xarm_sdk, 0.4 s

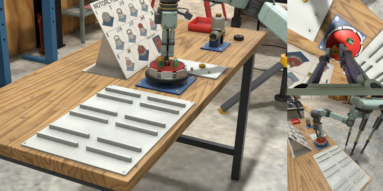R 699 203 107, 0 0 -100, -82 58 0, 23. Base. Camera -447 1326 626, 69 -61 -40, -66 -75 2
arm.set_servo_cartesian([698.9, 202.9, 107.2, 179.9, 0.0, -125.3])
arm.set_gripper_position(163)
base.move(0.0, 0.0, 0.0)

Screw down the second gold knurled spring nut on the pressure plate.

arm.set_servo_cartesian([698.7, 202.8, 107.2, 179.9, 0.0, -166.0])
arm.set_gripper_position(0)
